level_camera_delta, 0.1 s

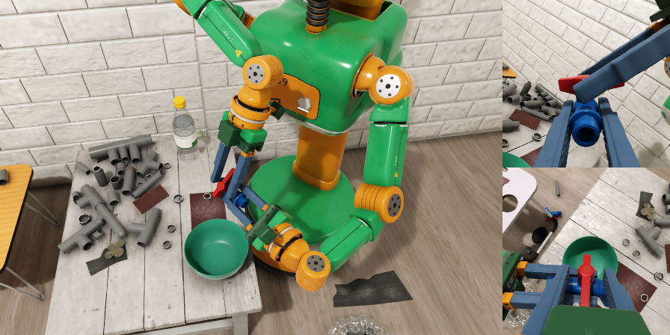R -55 560 456, -32 91 -28, -63 2 78, 40. L -46 589 468, -65 -3 76, 62 -60 50, 28. Camera 839, 0 75 66, 100 0 0

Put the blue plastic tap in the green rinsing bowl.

R500499499500500500460 L500500500500500500472
